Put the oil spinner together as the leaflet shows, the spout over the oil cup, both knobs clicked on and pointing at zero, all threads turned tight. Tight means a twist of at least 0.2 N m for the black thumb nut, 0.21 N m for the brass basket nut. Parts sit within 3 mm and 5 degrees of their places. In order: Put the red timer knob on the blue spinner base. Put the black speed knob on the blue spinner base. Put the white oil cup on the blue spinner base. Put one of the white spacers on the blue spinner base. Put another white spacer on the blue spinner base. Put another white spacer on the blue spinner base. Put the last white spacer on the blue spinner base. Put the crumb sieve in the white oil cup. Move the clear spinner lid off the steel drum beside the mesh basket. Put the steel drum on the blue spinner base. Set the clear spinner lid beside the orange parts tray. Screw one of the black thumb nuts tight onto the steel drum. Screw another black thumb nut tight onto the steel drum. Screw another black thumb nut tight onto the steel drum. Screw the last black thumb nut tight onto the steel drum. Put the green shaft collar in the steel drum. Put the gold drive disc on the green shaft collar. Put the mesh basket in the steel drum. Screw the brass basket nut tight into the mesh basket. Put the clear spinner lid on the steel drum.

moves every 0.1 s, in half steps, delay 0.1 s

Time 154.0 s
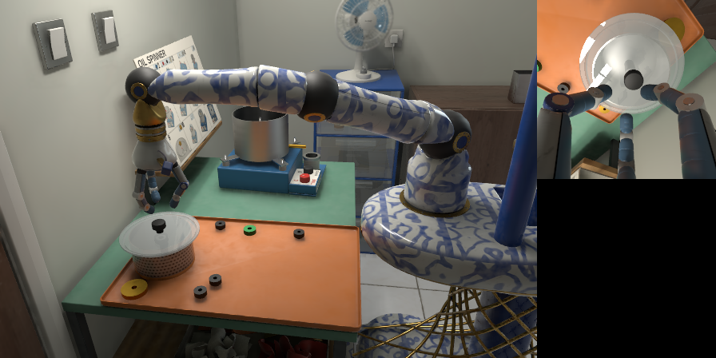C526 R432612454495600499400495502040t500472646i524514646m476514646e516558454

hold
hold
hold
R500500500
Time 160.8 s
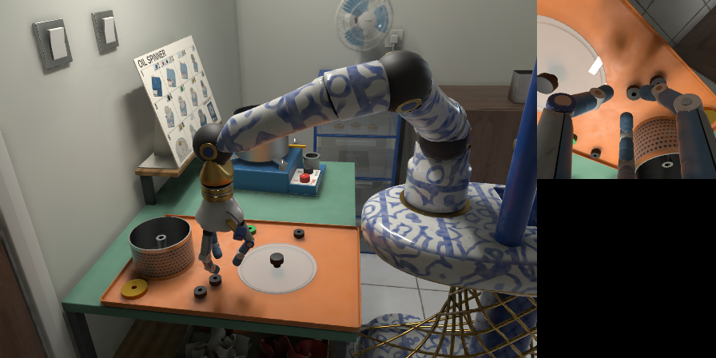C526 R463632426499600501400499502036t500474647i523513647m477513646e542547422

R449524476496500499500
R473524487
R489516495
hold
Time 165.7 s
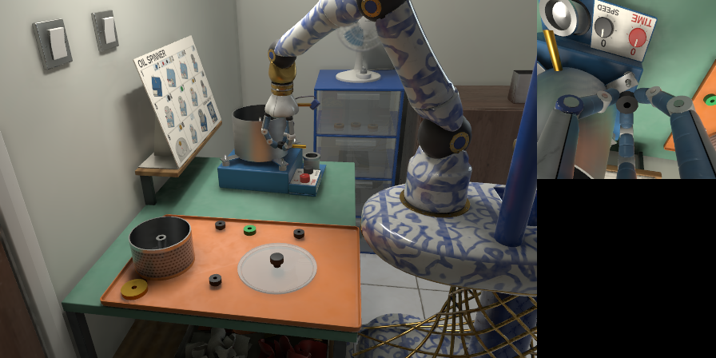C526 R503612534497600505448503414020t500482646i516510646m485509646e550514473

R500524500
R500532500
R501534498
R500530500
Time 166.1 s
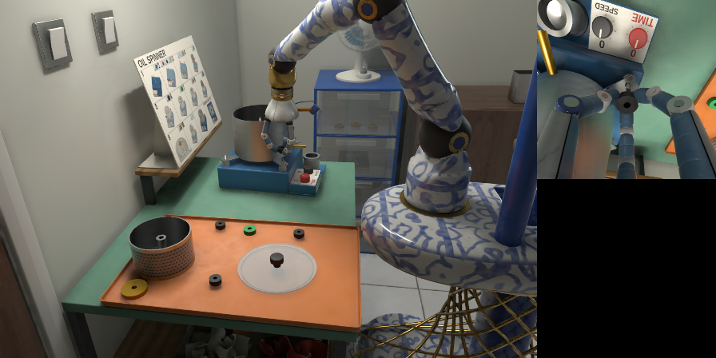C526 R503617534498600505448503414020t500482646i516510646m485509646e547516474

R500524500
R500514500
hold
hold
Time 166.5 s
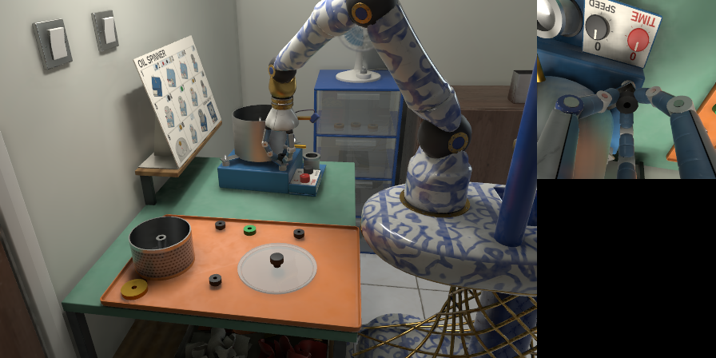C526 R503621534497600505448503414020t500482646i516510646m485509646e546517474

hold
hold
R500504500
R500510500
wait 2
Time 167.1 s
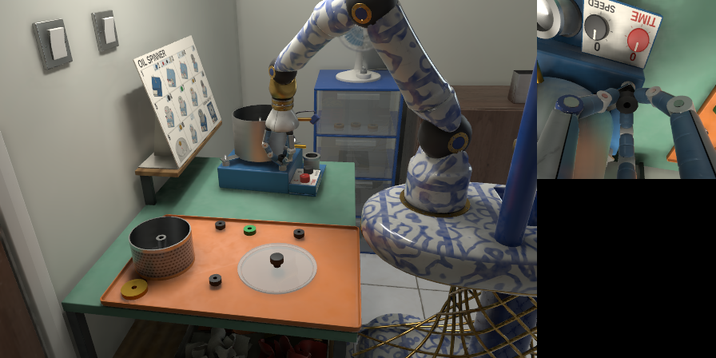C526 R503622534497600506448503414020t500482646i516509646m485509646e545517474

hold
Rt500508497i488494495m510497496
R500500500500500500500t500503499i496498499m503499499
R500498500507500504500t500499500i501500500m499500500
R502498501512500508500t500499500i501500500m499501500
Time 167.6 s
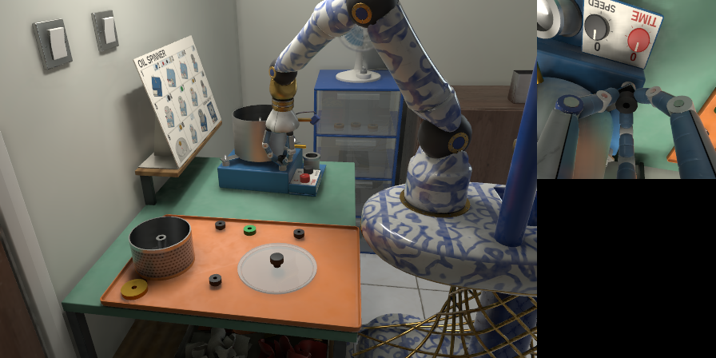C526 R503622534496600508448505414022t500481646i517510647m484509646e546516474

R517500514510500507500t500498500i501501500m499501500
R531504529507500504500t500498500i501501500m498501500
R537502528t500496500i503501499m498501499
R537500516e511492504
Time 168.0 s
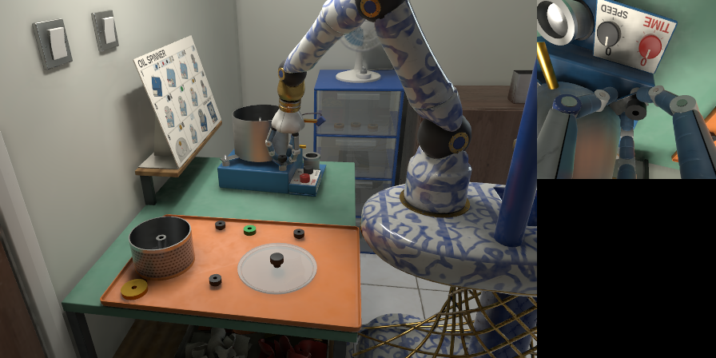C526 R508623538492599514448507415030t500478646i519512647m478512647e551514475

R533500496m501499498
R526500479m501500499
R517500466
R505500458m504502499
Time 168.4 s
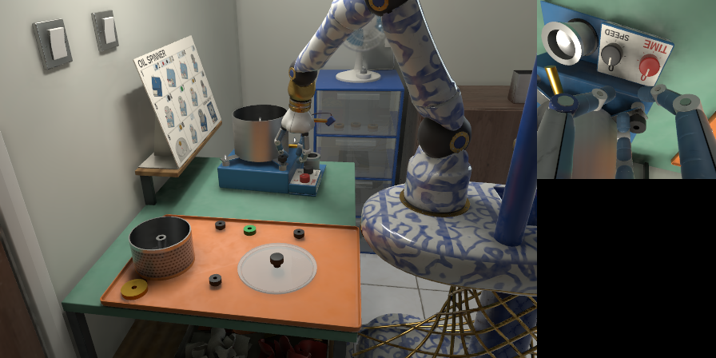C526 R513622536492599514448508415032t500476646i521513646m476505645e555511473

R488502458m503505500
R475502465m500508502
R467504484m496510504
R466504502m494512505
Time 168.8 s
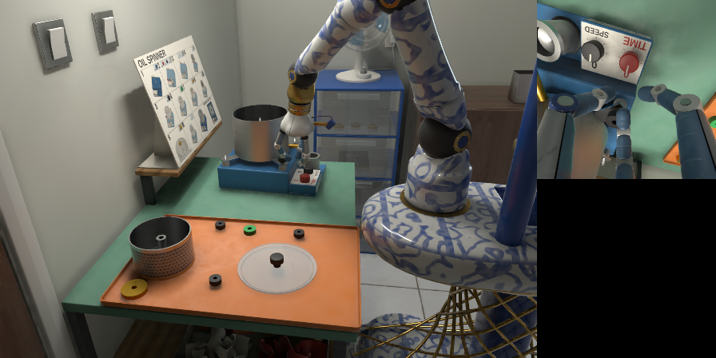C526 R510622529492599514448508415027t500476646i521513646m486507643e556511470

R473502521m493511505
R483500534m494507503
R498500541
R508500540m496497500
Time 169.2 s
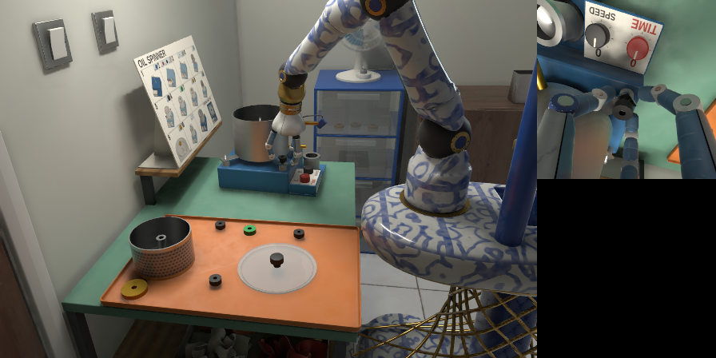C526 R506623535492599514448508415037t500476646i521513646m478522648e550514473

R521500527m499494499
R529500513m502492499e510496503
R531500495m504494499
R527500479m506495498
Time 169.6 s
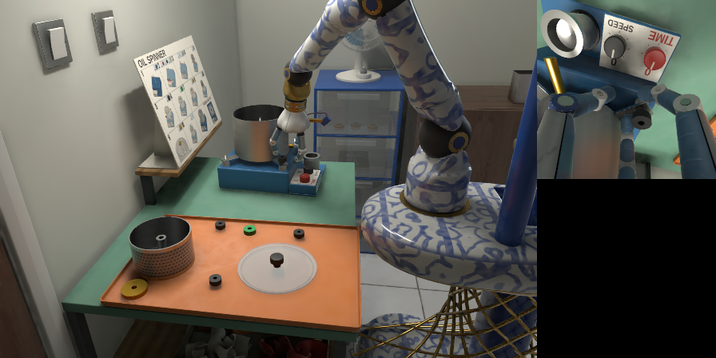C526 R511623538492599514448507415036t500476646i521513646m474514647e552513475

R517500466m507497498
R505500458m508500498
R490500457m508505499
R475502465m504509501
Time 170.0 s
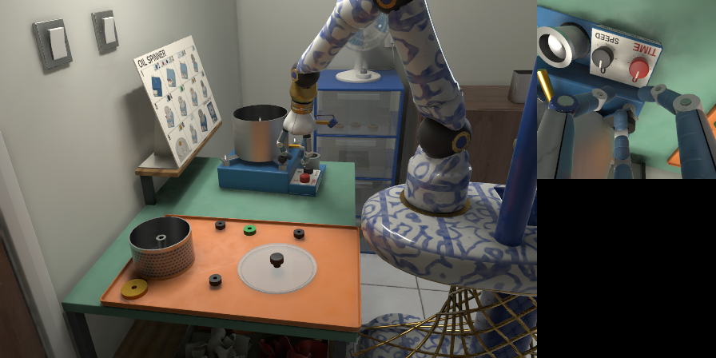C526 R513622531492599514447507415028t500476646i521513646m483504643e557511471

R467504485m499508502
R467502504m496507502
R476500522m495502502
R484500533
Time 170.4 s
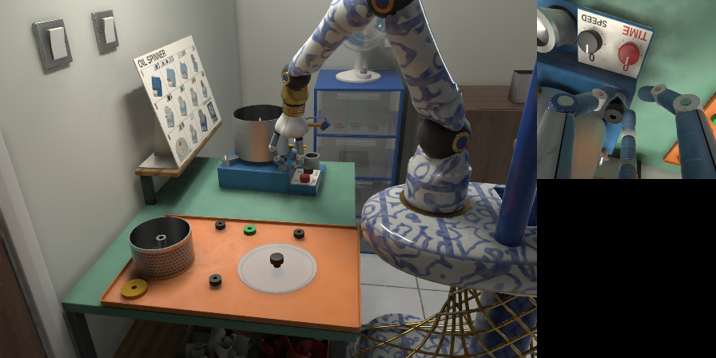C526 R506623531492599514448508415031t500476646i521513646m484515645e552513471

R496500539m495499502
R510500541m495497501
R523500532m498494500e498500512
R531500516m502492498
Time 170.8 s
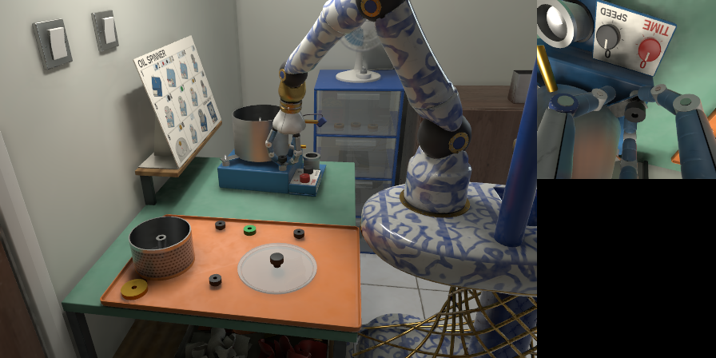C526 R508623538492599513448507415036t500476646i521513646m475517648e550514475

R531500495m503491498
R527500479m503493498
R517500466m504496498
R504500459m506501499
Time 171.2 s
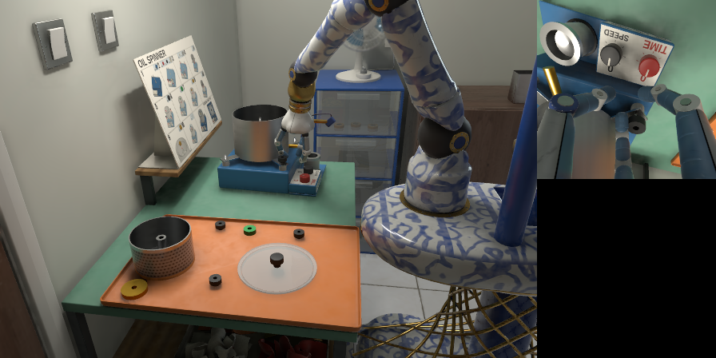C526 R513623535492599514448508415033t500476646i521513646m475503645e555512473

R490500459m506506500
R477502466m503511502
R467504484m498513504
R466504502m494512505
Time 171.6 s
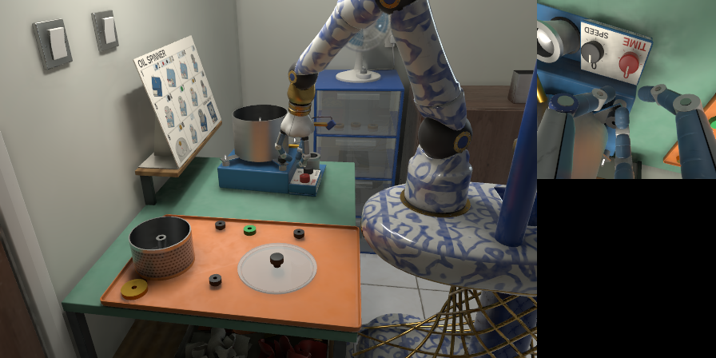C526 R510623529492599514448508415026t500476646i521513646m487507643e555512470

R472502523m491509505
R483500534m491505503
R496500541m493503502e476512516
R510500541m493497501
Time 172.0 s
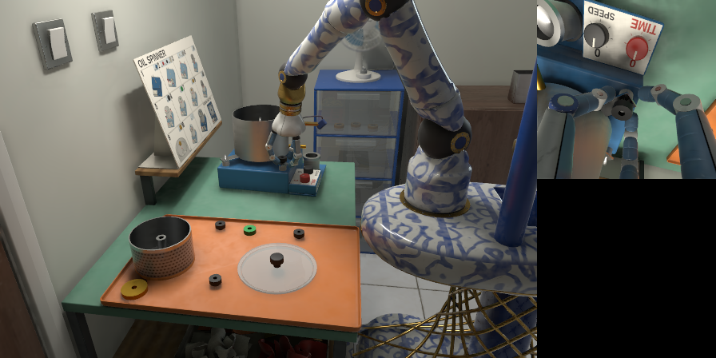C526 R506623535492599513448508415036t500476646i521513646m477521648e550514473

R522500530m497494500
R529500515m501495499
R528500496m503495498
R525500481m504496498
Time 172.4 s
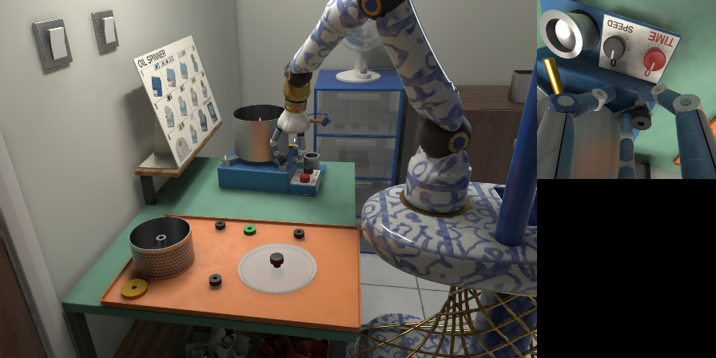C526 R511623538492599514448507415036t500476646i521513646m473514648e552513475

R517500466m506498498
R505498458m508499498
R491500455m512505499
R478502462m511512500
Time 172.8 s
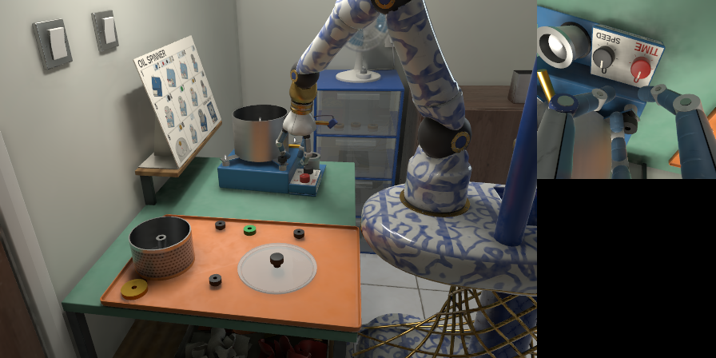C526 R513623532492599514447508416030t500476646i521513646m479498642e556511472

R468504482m504516503
R466504502m497514504
R473502521t500499500m495506503
R482500530m495501502e470516508
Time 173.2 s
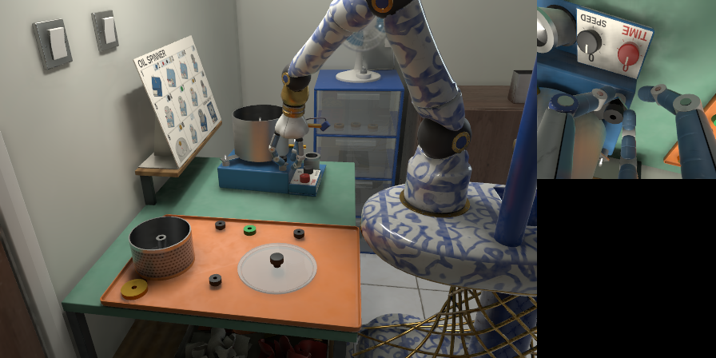C526 R506623531492599514448508415031t500476646i521513646m484516645e552513471

R491500522m494497501
Rm494494500
Rm496493500
R501500503
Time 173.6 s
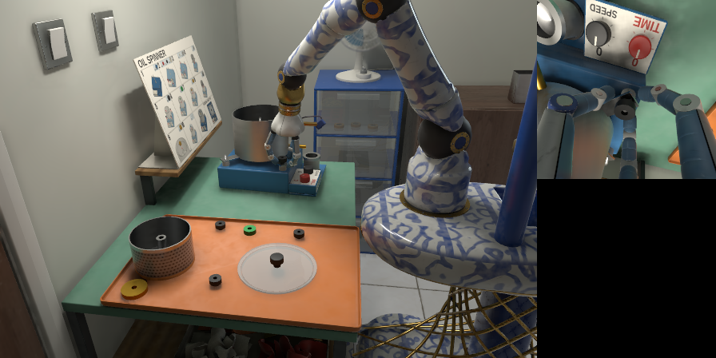C526 R505624533492599513448508415035t500475646i521513646m477517647e550515472

Rm499493499
Rm500493499
R502498507m501493499
R508498521m502493498
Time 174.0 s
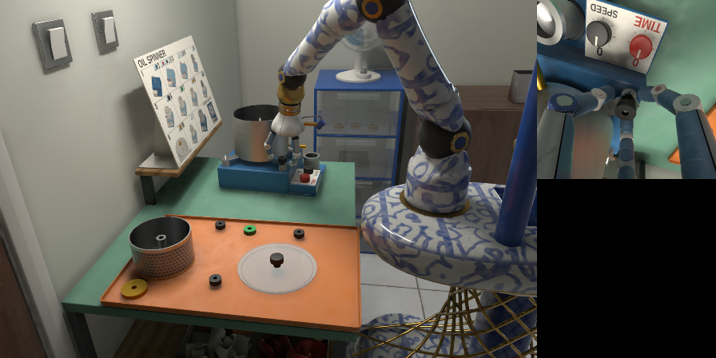C526 R505624534492599514448508415036t500475646i521513646m475514647e550515472

R516498530m504494498
R526498525
R531498510m504500499
R530500492i501500501m501503501
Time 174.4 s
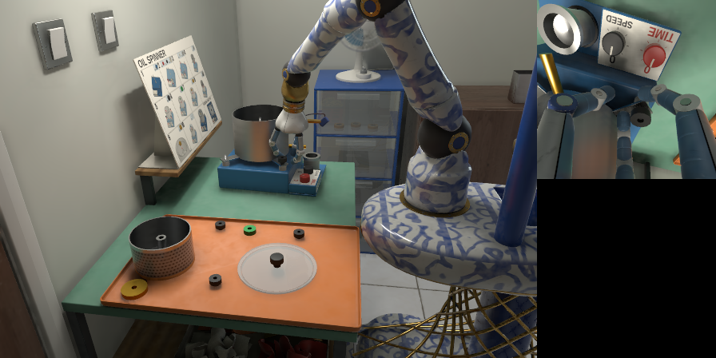C526 R510623539492599514448507415032t500475646i521513646m479508645e551514475

R524500478m500504501
R513500464m499504501
R501500456m501504500
R486500458
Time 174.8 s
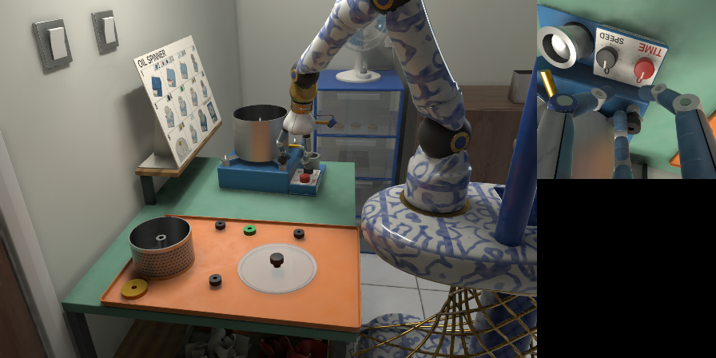C526 R513623533492599514447508415031t500475646i522513647m479501644e556511473

R472502468m498512503
R466504487m494513505
R467504506m492514505
R475502526m492510503e463518503
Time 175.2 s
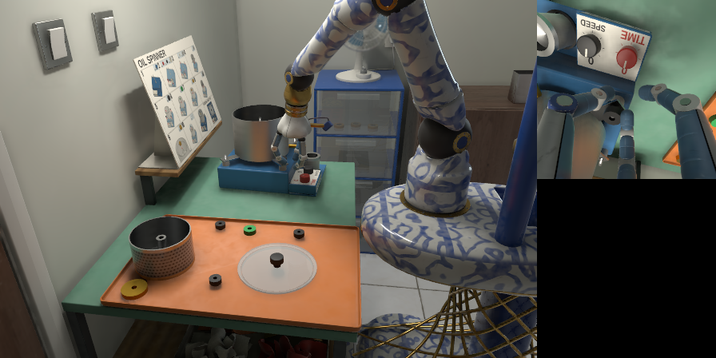C526 R507623530492599514448508415034t500475646i522513647m479515647e554513471

R485500535m495506502e469514511
R498500539m497503501e481508519
R512500535m501495499
R524500524m503492498
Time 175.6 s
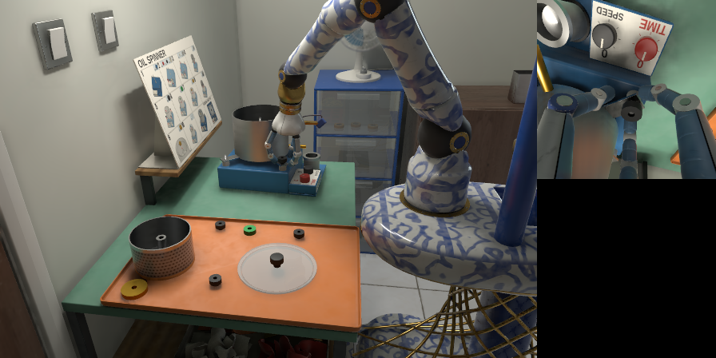C526 R507623537492599513448508415039t500475646i522513647m475522648e549515474

R531500510m505493498
R530500492m505494498
R524500476m505496498
R514500462
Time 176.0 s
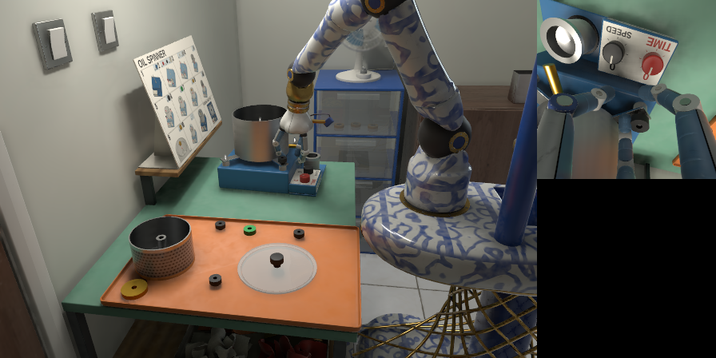C526 R512624537492599514448508415036t500475646i522513647m473509647e553512474

R501500456m507499498
R488500458m507505500
R475502467m502510502
R467504485m497513504
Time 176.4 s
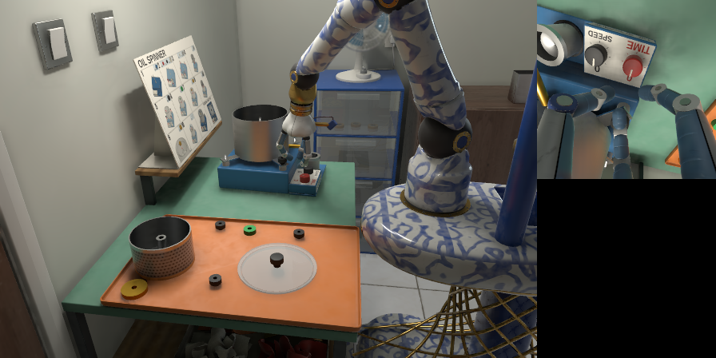C526 R511623530492599514448508415027t500475646i522513647m485502642e556511471

R465504506m493513505
R473504525m491512505e465518504
R485500535m492508504
R498500539m494505502
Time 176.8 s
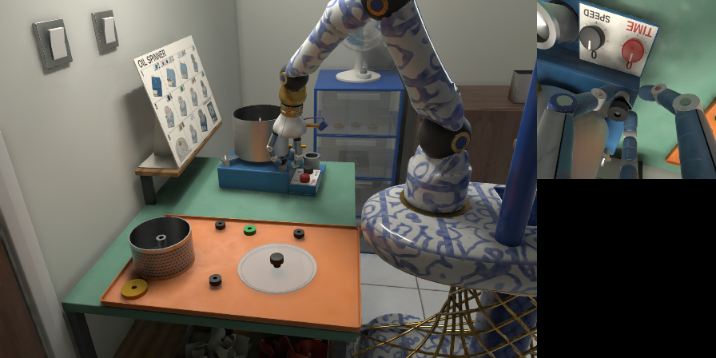C526 R506624533492599514448508415036t500475646i522513647m481521647e550514472

R511500539
R523500528m499497500
R530500511m502493500
R533500494m505487499
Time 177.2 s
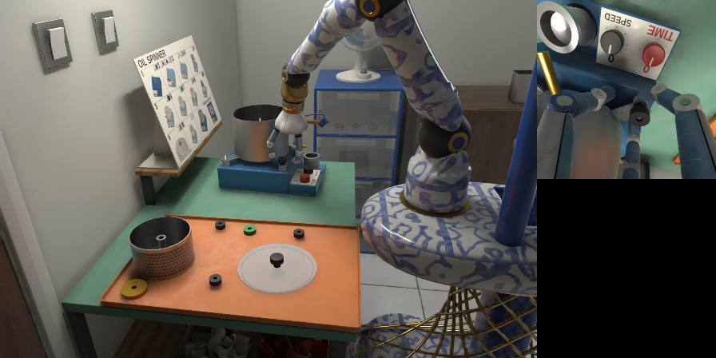C526 R509624538492599513449507415047t500475646i522513647m469532649e551514475

R529500480m511481497
R521500467m518478495
R510500461m525476493
R495500461m533480490
